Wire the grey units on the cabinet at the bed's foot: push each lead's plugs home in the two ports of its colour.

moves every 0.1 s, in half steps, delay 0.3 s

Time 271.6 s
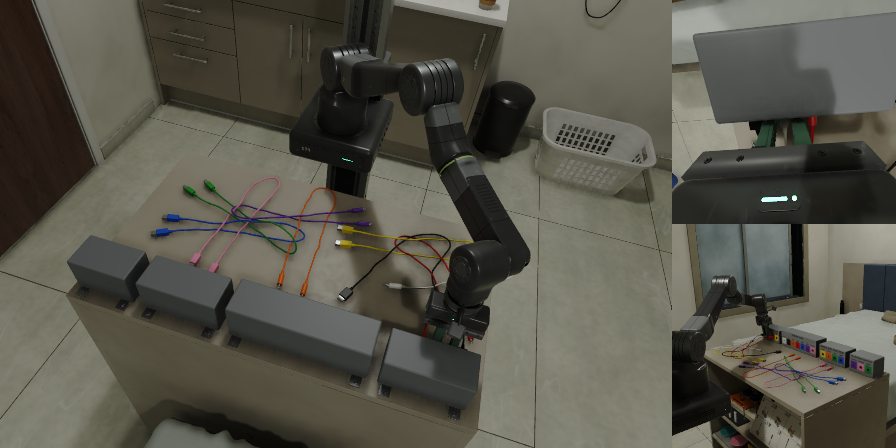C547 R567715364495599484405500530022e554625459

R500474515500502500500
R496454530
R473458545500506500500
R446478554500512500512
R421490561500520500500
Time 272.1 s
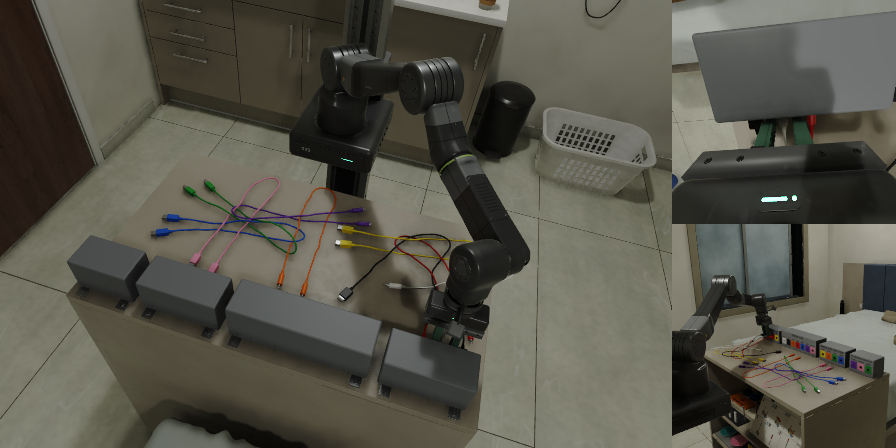C547 R567714365494599484405499531022e554623460

R404494569500526500500
R401496572500528500500
R402498570500528500500
R404502569500526500500
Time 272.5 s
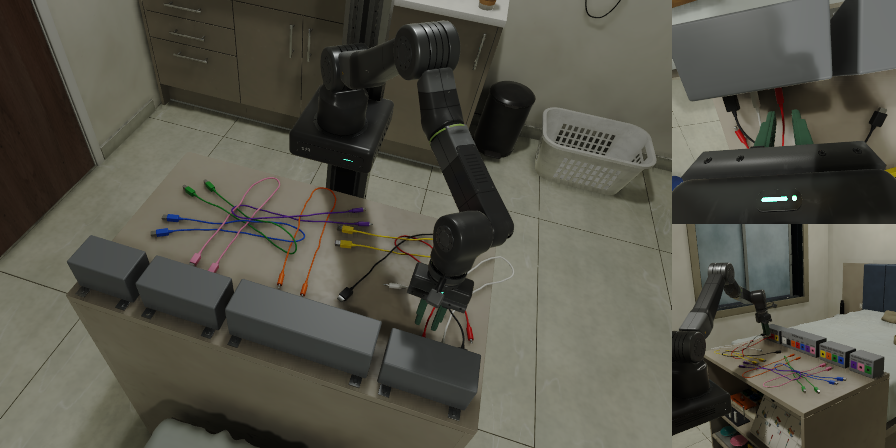C547 R556708376493599484408500539022e548608467

R411504567500524500500
R429508555500518500500
R447510541502512501500
R468508526
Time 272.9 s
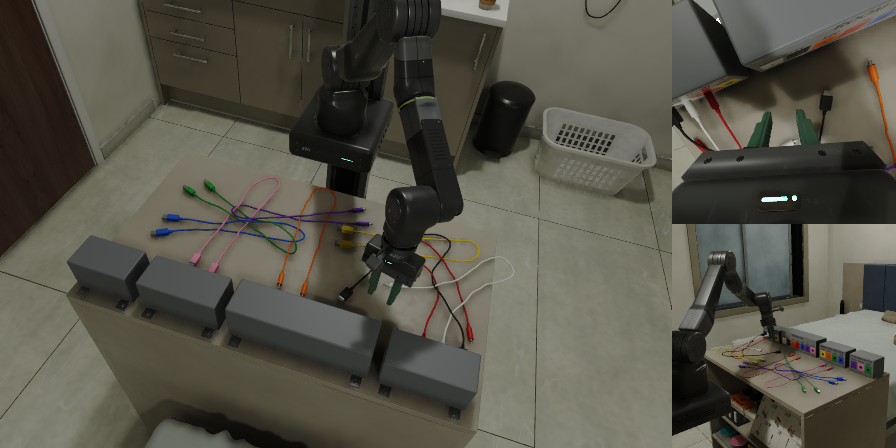C547 R535708392490598486418500558034e538595474

R484504514499502502500
R494500507
hold
hold
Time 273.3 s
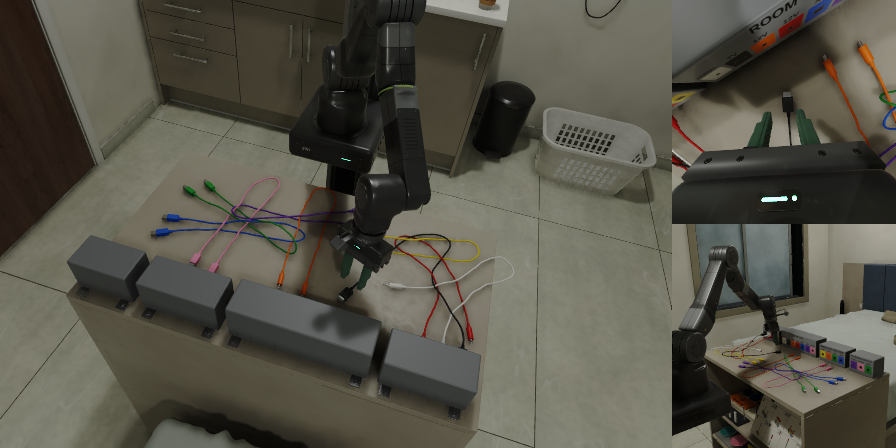C547 R522710401489599487425500566034e532591477

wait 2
R496518501
R494536498501500498500
R495538496
R497530497
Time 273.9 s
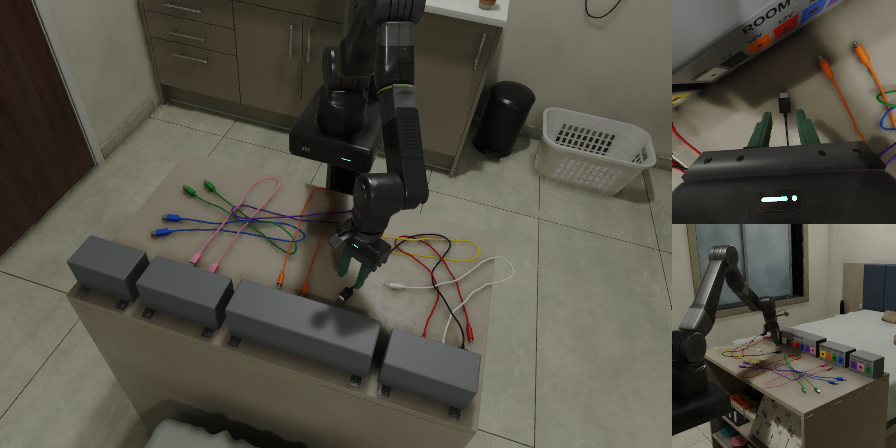C547 R522710401488598487425500566034e532591478

R496524501
R496520501
R496516499
R498512499
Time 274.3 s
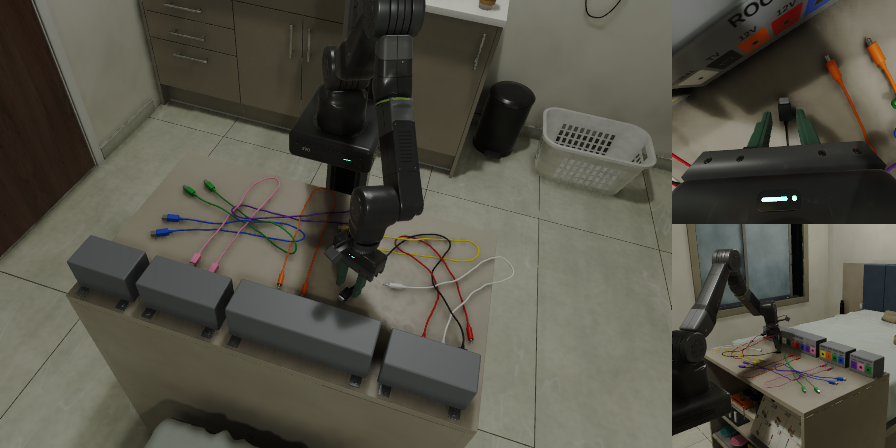C547 R521718400489599487425500566034e532595473

hold
hold
R499498504500500500466
hold
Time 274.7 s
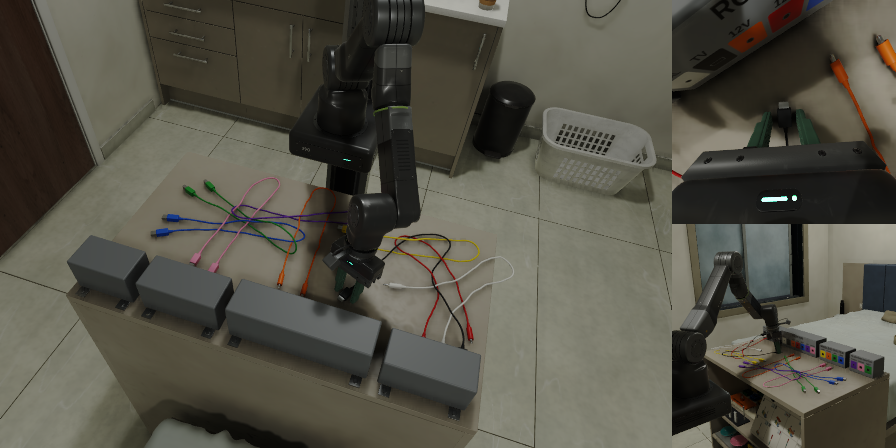C547 R520722400489599487425500566034e532598471

hold
hold
hold
hold
R498476499500496500500
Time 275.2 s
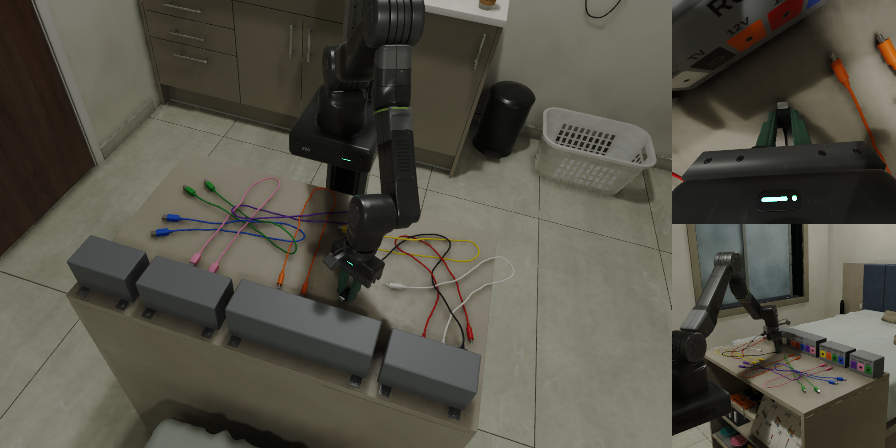C547 R520723400489599487425500566019e532598471

R499454496500490500500
R498450483500476500500
R497460466500462500500
R499480450500454500500
R502500440500454500500
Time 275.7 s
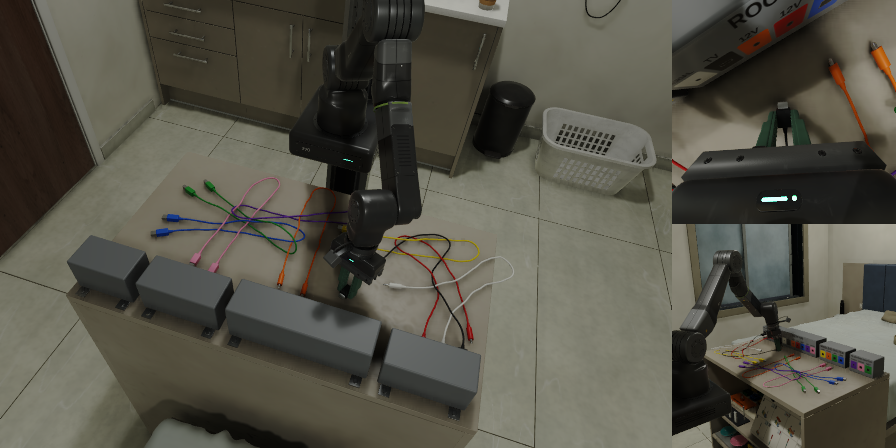C547 R520718399489599487422500563019e532595473

R504510449500470500500
R506510464
R505504481498498499500
R503500490
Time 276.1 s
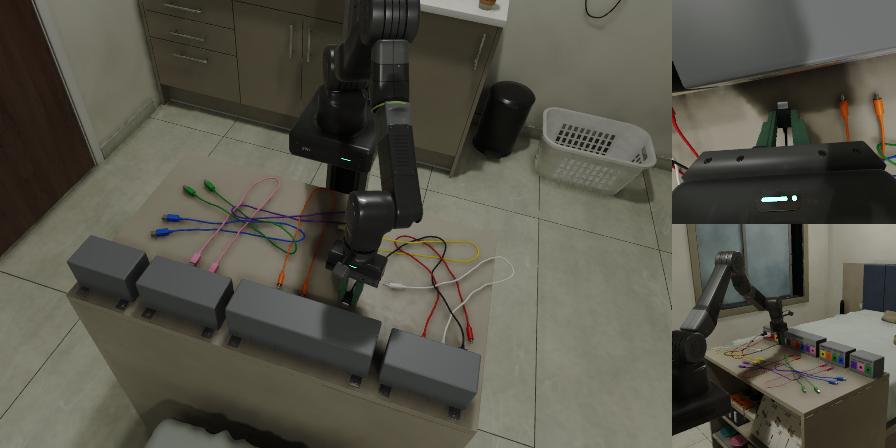C547 R521713389494599485406500535019e530598470

R501500498
hold
hold
hold
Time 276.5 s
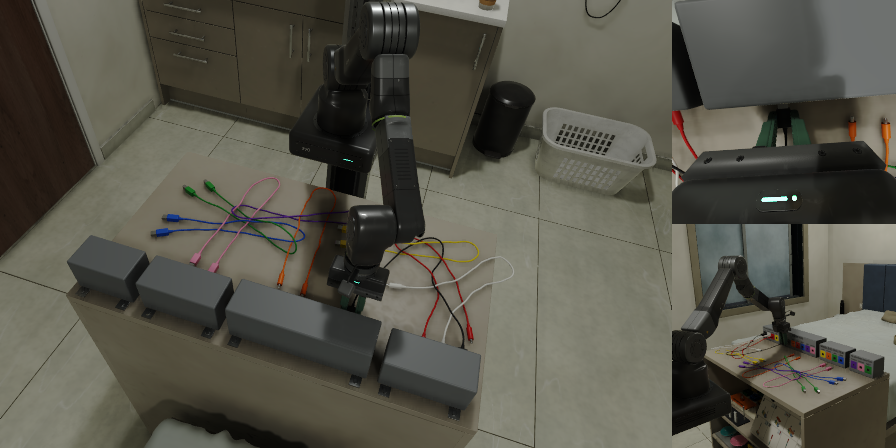C547 R522715383495599484405500530019e530602467

hold
R497498497
R494498490
R495498488
R494498490
R495500495
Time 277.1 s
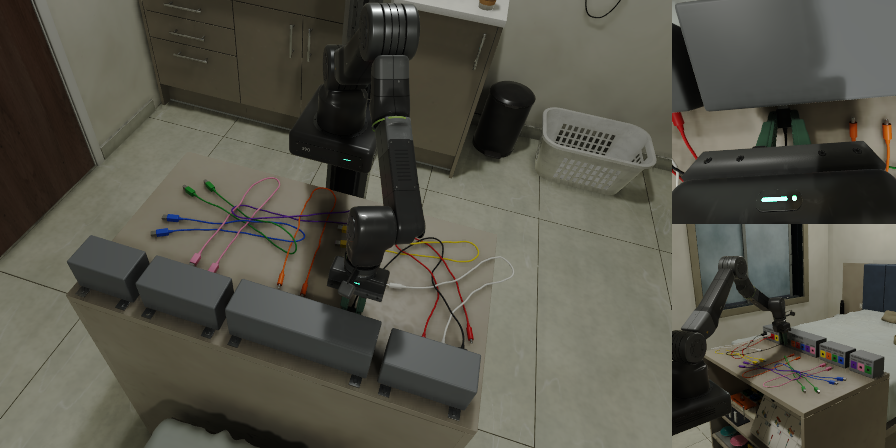C547 R522715382495599484405500530019e530603466

hold
hold
R494500484
R491500473
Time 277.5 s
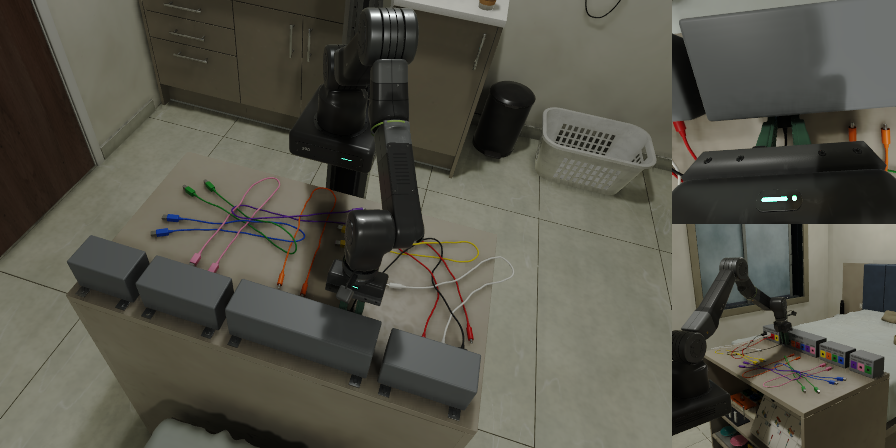C547 R521715381495599485405500530019e530604465

R490500475
hold
R494500484
R495500486
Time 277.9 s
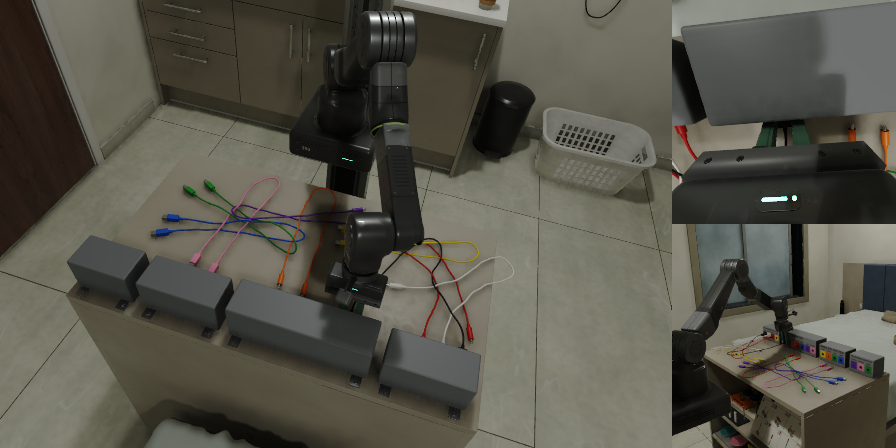C547 R521715379495599486405500531019e530606464

R497500495
R499500504
R498500501
R495500495
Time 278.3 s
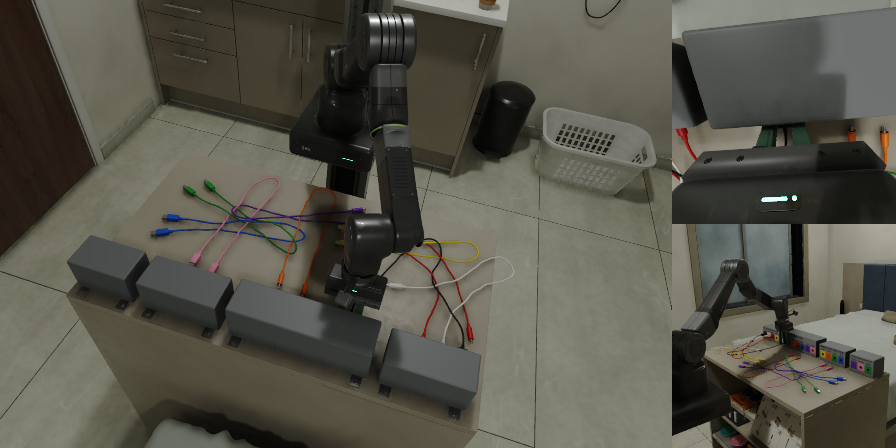C547 R521715379495599486405500530019e530606464

hold
R496500493
hold
hold
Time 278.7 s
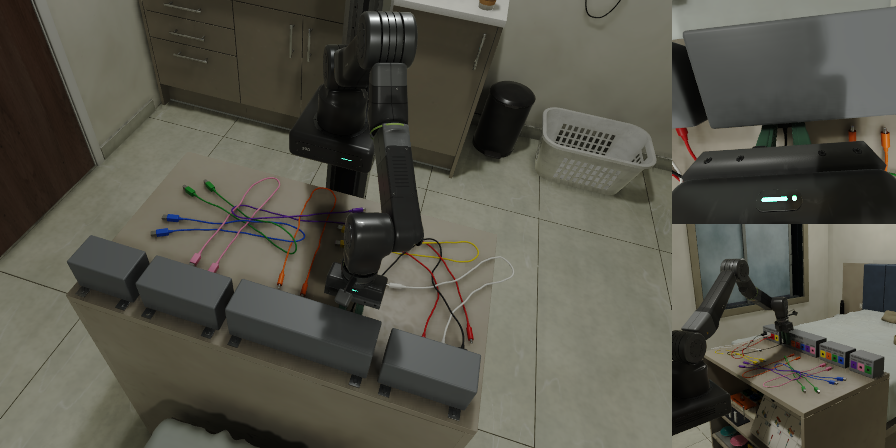C547 R521715379495599485405500530019e530606464

R499500498498500499511
R499500502
hold
hold
R499496504
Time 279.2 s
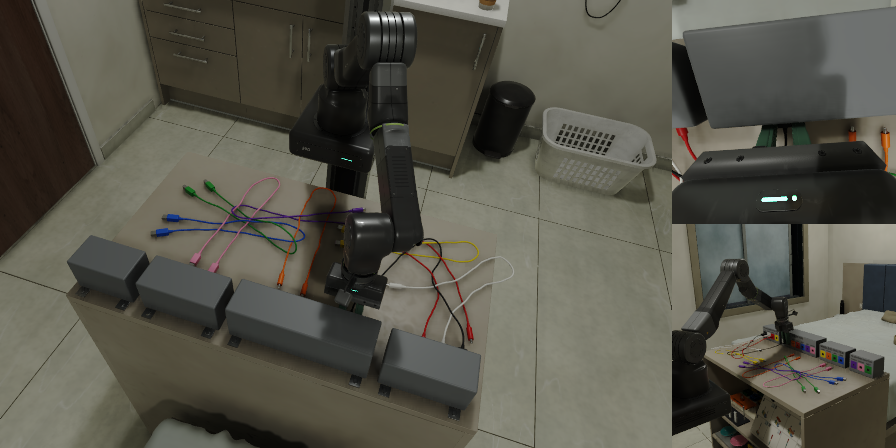C547 R521715379495599485405500530019e530606464

hold
hold
hold
R505478514
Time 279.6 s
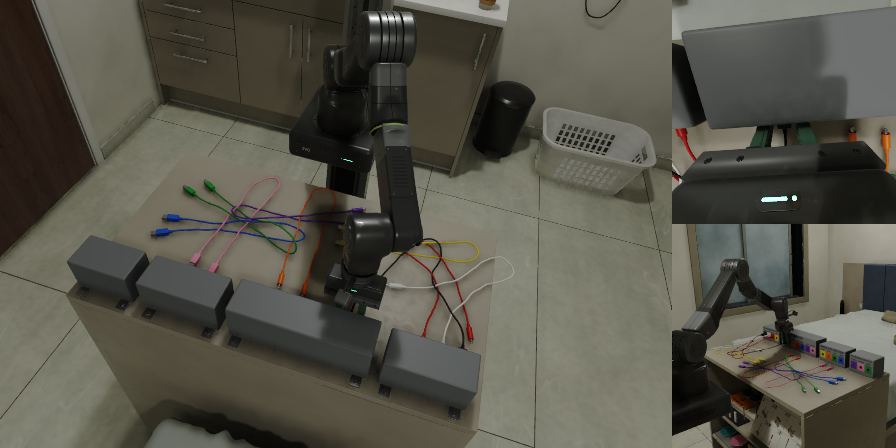C547 R520715379495599484405500530030e530605464

R513458528500506500500
R526460540500528500500
R538476544500548500496
R545488541500558500500
R543494539500560500500
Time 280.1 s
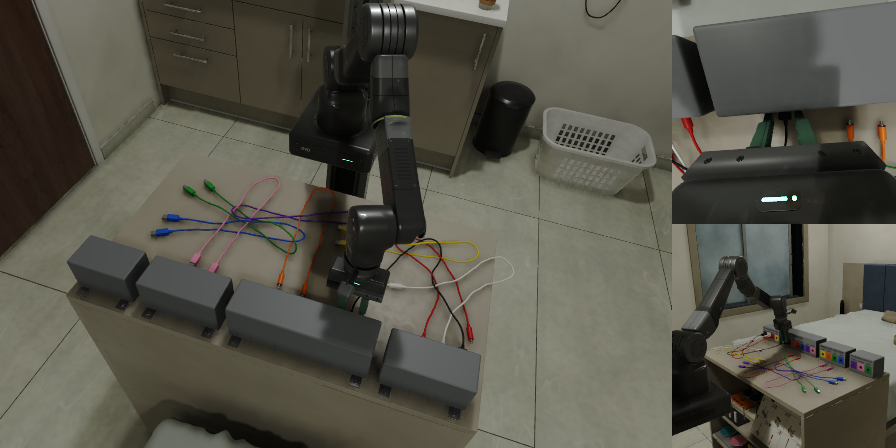C547 R522711381495599484405500532030e530601468

R540498536500562500500
R538500535500562500500
R536500535500562500500
R538500535500562500500
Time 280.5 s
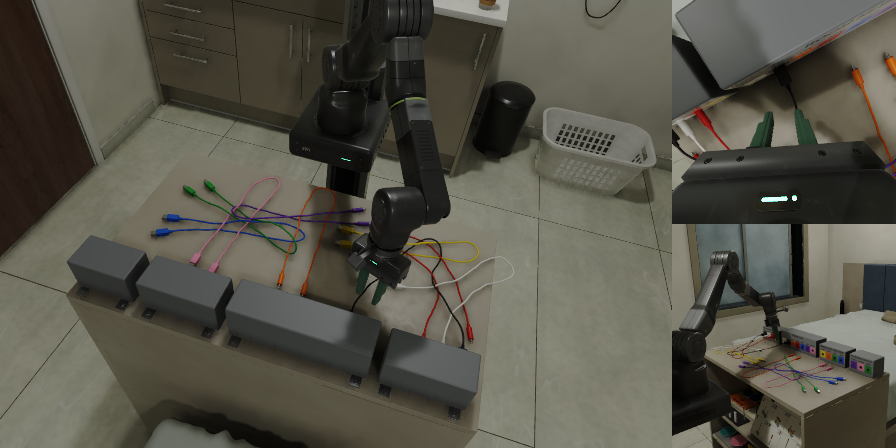C547 R531708390489599488426500567030e537596473

R540502536500562500500
R541504538500560500500
R539506538500552500500
R534508534500540500500
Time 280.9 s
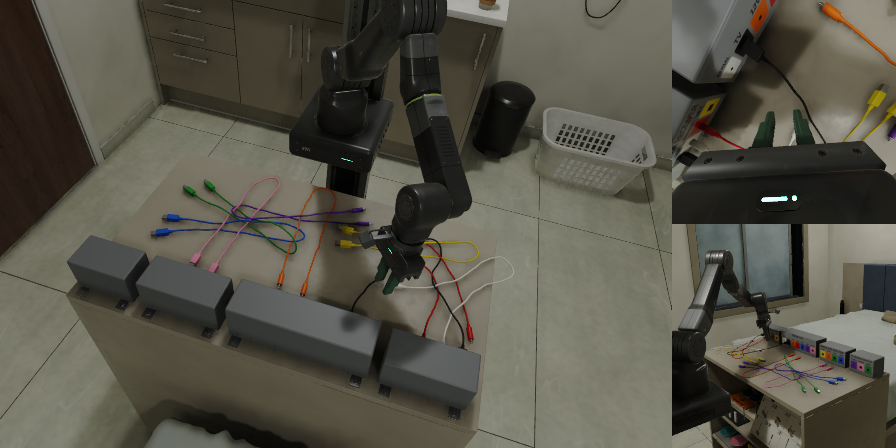C547 R540708398484599494466500594026e543596475

R523506523500524500500
R513504514500512500500
hold
hold
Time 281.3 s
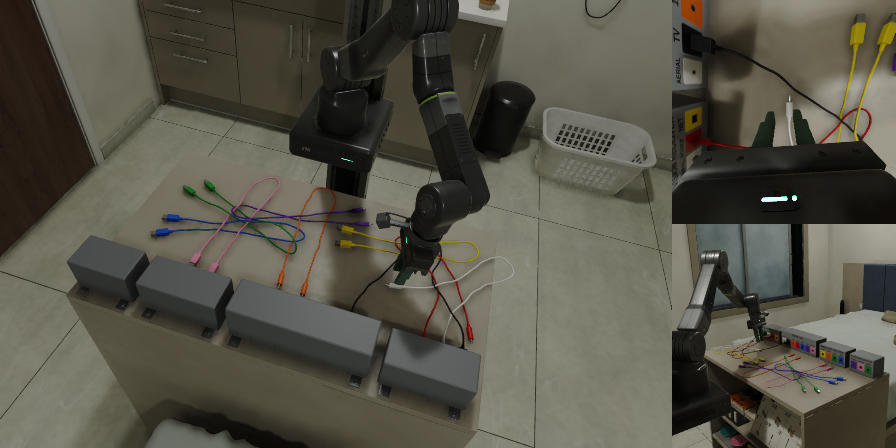C547 R549710405483598501505500600026e548595477

hold
hold
hold
R495518503
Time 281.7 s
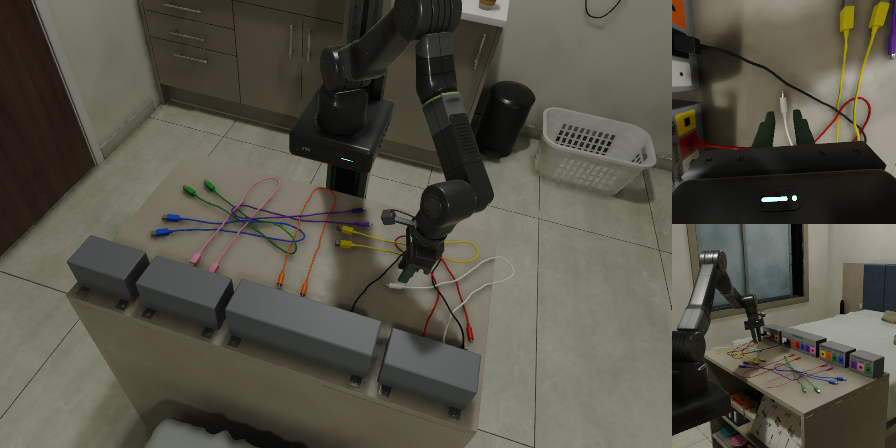C547 R551710407483598502510500600026e549596478

R491536502
R492538500
R493530502
R495524503
R495520503
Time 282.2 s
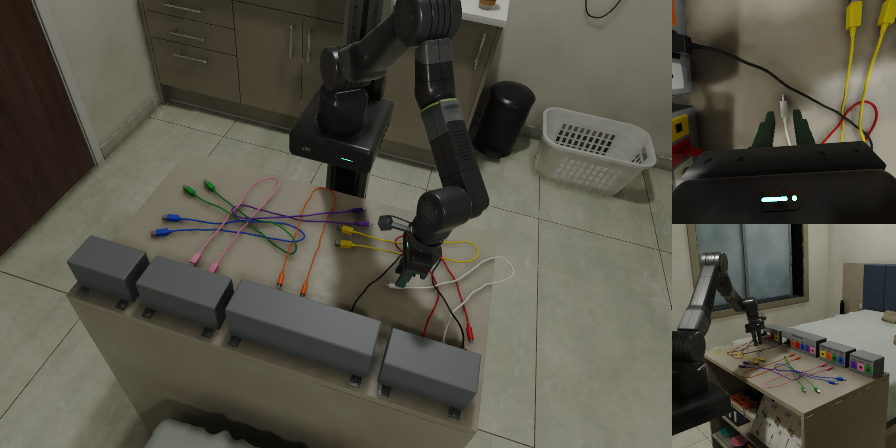C547 R549716407482598502510500600026e549598476

R497514503
R497510503
hold
hold
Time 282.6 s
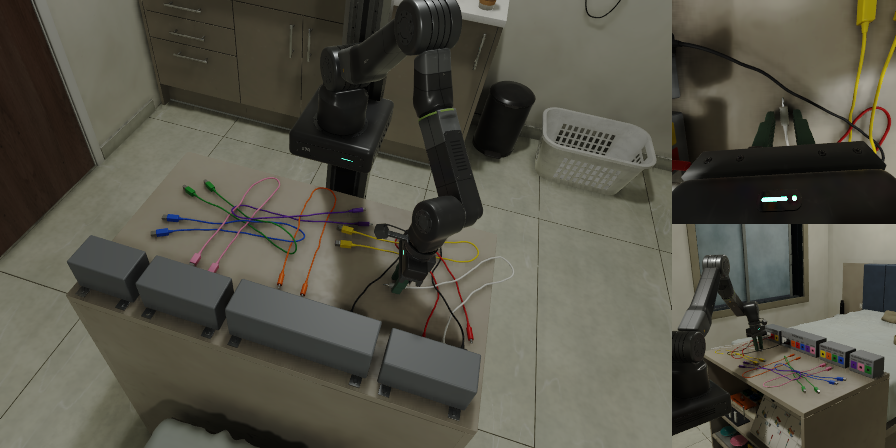C547 R549721407482598502510500600026e549601473

R499498502500500500474
hold
hold
hold
hold
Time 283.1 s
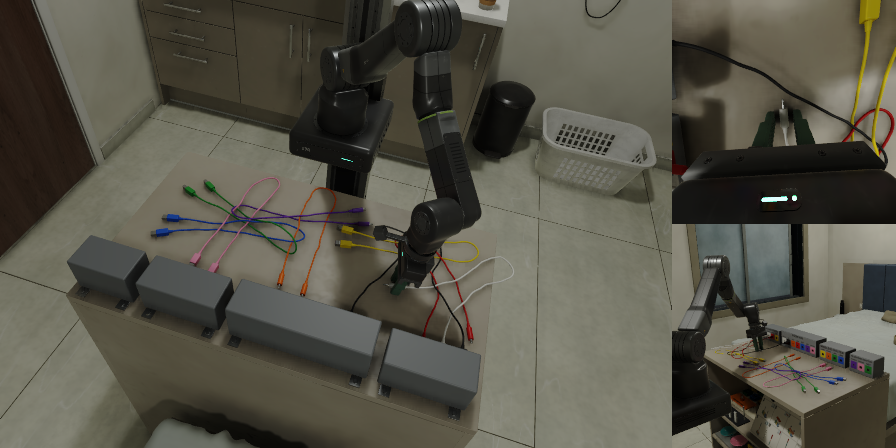C547 R548722407482598502510500600026e549601473

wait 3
R498474499501492498500
R495452495501480498500
R488450484498462499500
R482462474498444501500
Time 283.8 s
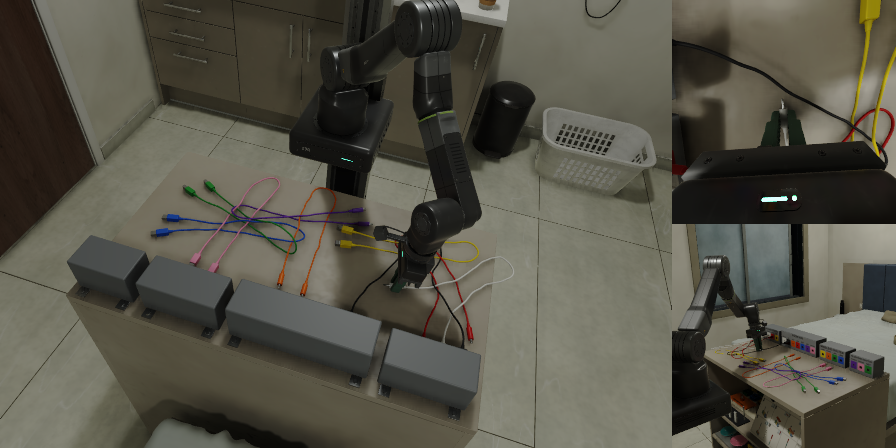C547 R548723407482598502510500600010e550601473

R480478468500438500500
R478492465500438500500
R478498465500436500500
R480498468500436500500
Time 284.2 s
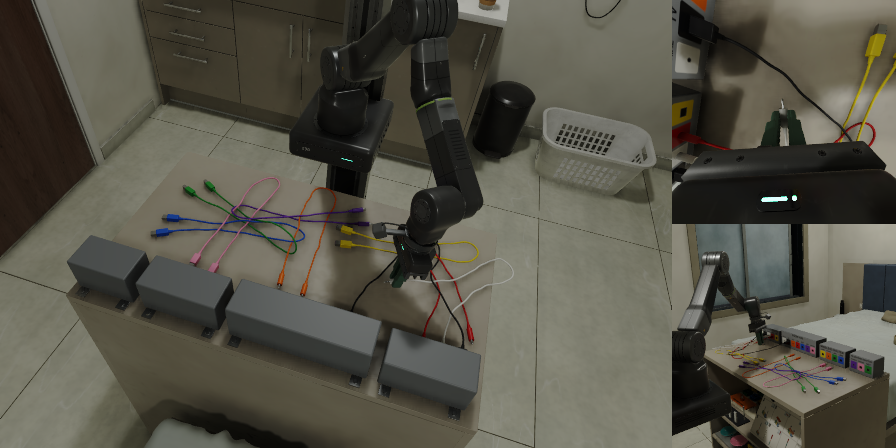C547 R546713403483598497481500598010e547597476

R480500468498438499500
R479502463498438499500
R473502462499436502500
R472502459499440502500
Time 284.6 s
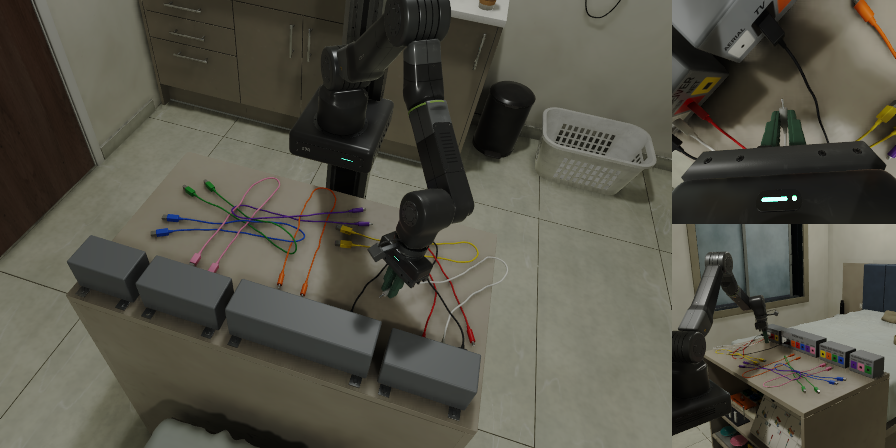C547 R542712395487599490437500578010e543598474

R470506465500458500500
R471508471498476499500
R478506482498490499500
R488502492
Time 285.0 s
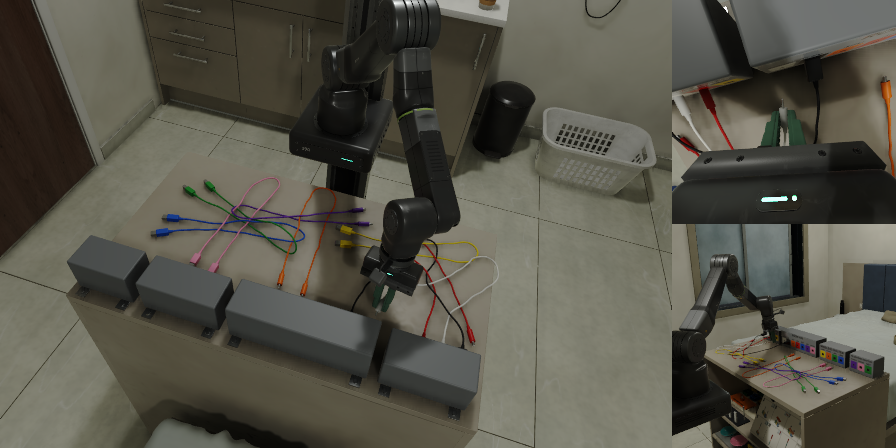C547 R537713386492598484409499541010e539601470

hold
hold
hold
hold
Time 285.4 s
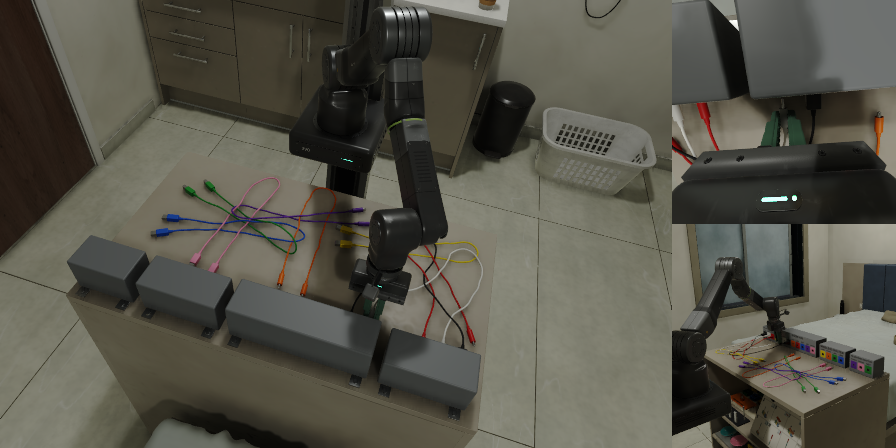C547 R532715381495598483405500531010e536604467

hold
R495498495500498500500
R491498489
R492498485
R494498486500500500500
R496498493
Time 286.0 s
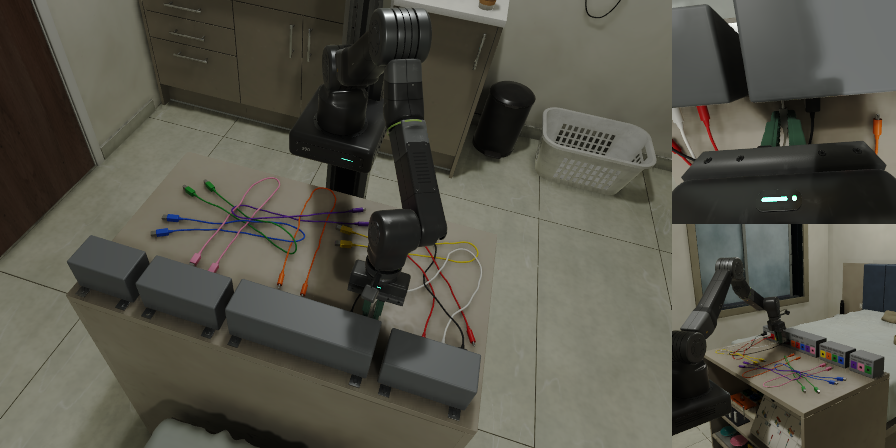C547 R531715380495598483405500530010e536604466

hold
hold
R493498481
R488498468
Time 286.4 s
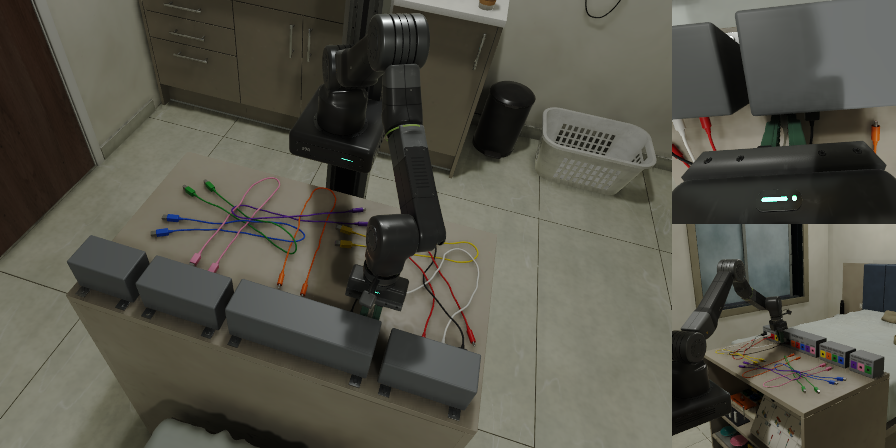C547 R531715378495598483405500530010e535606465

R489498472
hold
hold
R493498481
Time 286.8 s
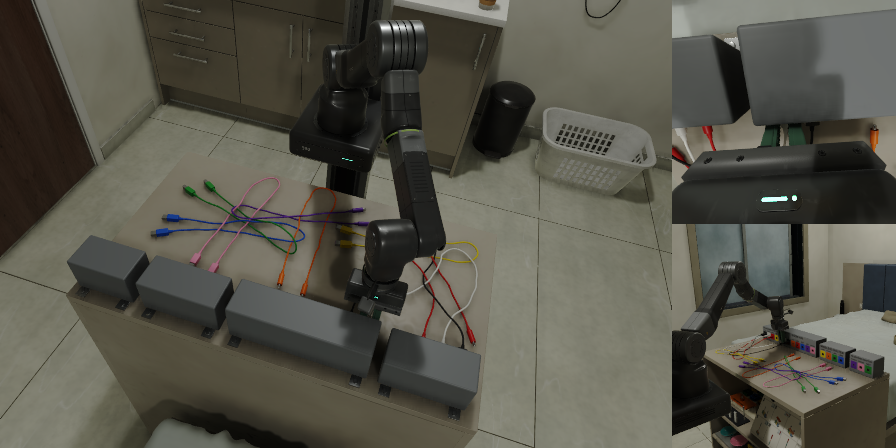C547 R530715376495599486405499530010e535609463

R498498493
R501498504
R498498501
R495498495
hold
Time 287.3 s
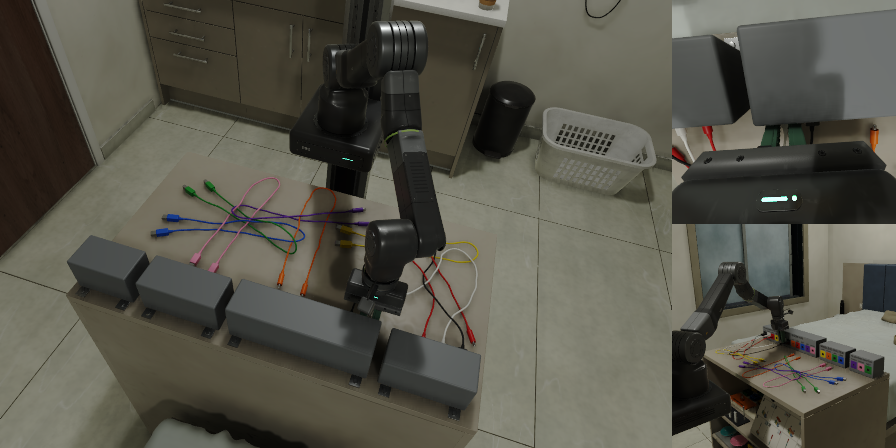C547 R530715376495599485405499530010e535609463

hold
hold
R497498497498500501512
R498498501
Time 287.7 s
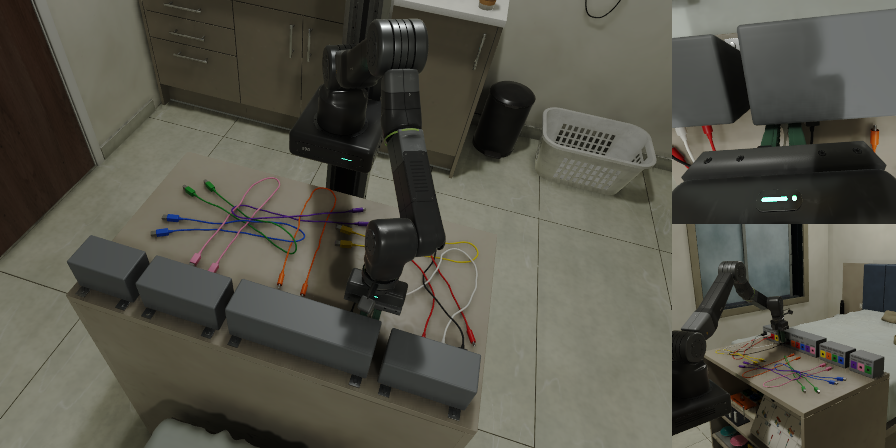C547 R530715376495599485405500530010e535608463

hold
hold
hold
hold
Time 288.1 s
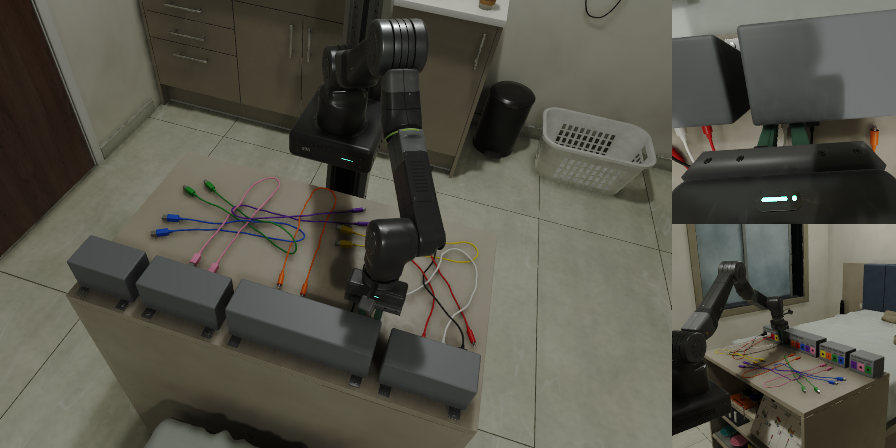C547 R530715376494599484405499530022e535608463

R501498504
hold
hold
hold
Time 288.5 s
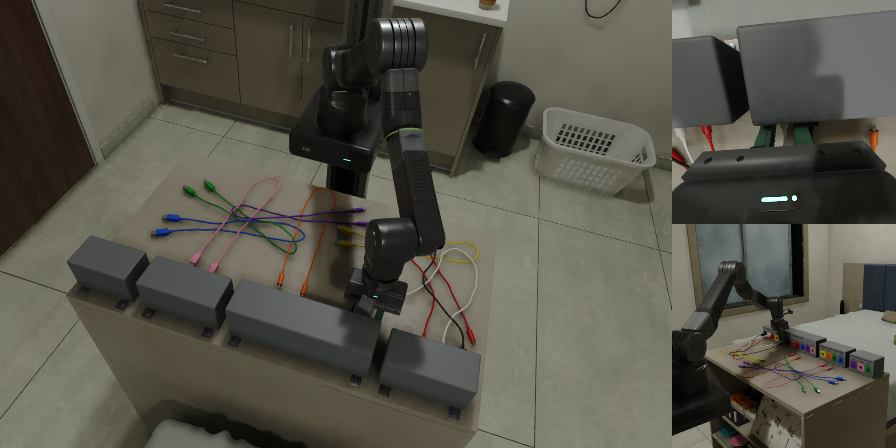C547 R530715376494598484405499530022e535608464

R502476517500498500500
R504456536500494500500
R503460563498476499500
R499478587501458498504
R496488596501446498500
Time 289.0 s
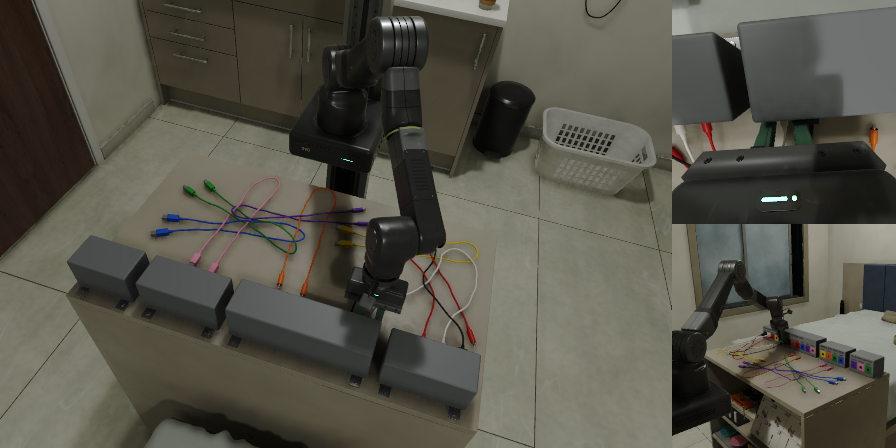C547 R530714377494599484404499529022e535606465

R494494596500438500500
R493498593500436500500
R495500588500434500500
R496498582502434501500
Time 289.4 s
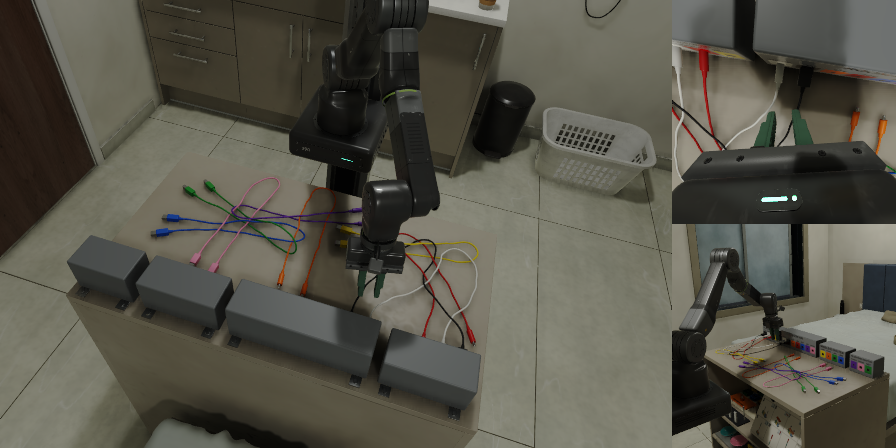C547 R531708394500598482400500501022e533592477

R495498579502434501500
R495498579500434500500
R495498579500434500500
R497498580502434501500
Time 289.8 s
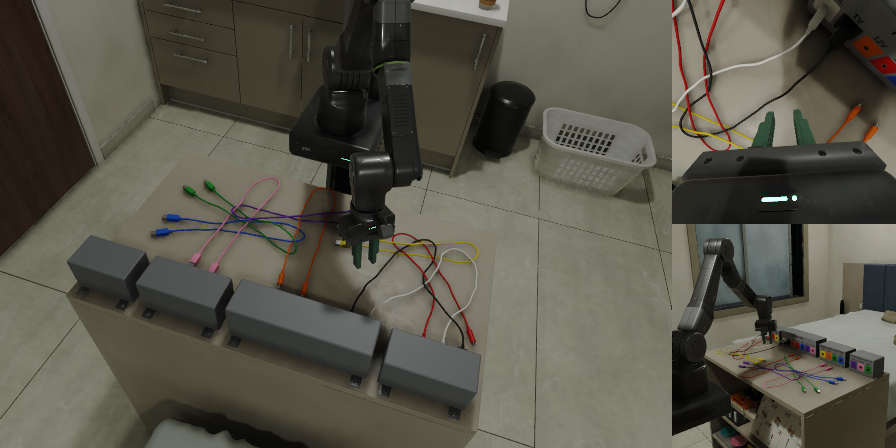C547 R530708413508598484412500452026e530583487

R496500582502434501500
R495498586500434500500
R495498588500434500500
R495502594500436500500
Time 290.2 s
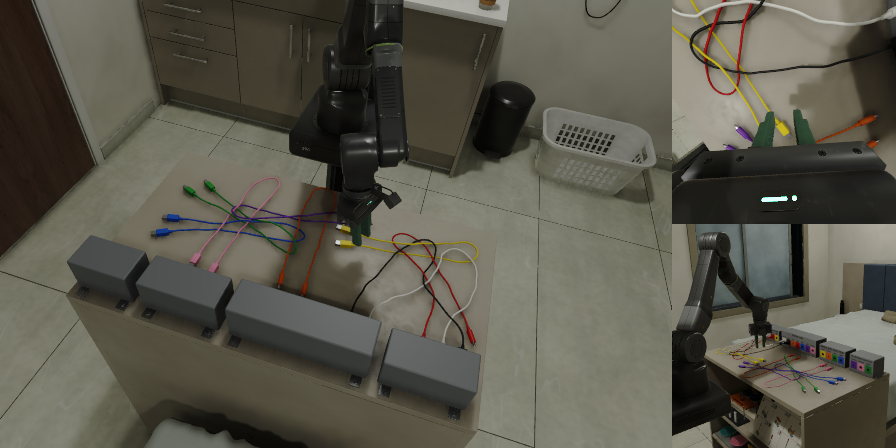C547 R529708431515598490446500416026e527577494

R494506596500442500500
R496508582500454500500
R497510563502468501500
R498508539502482501500
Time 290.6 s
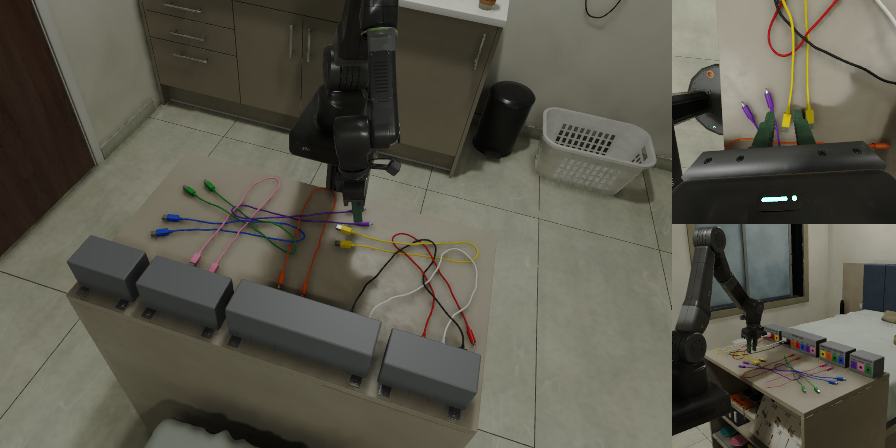C547 R528708450517598499494500400026e526573502

R499504520500492500500
hold
R499500502
hold
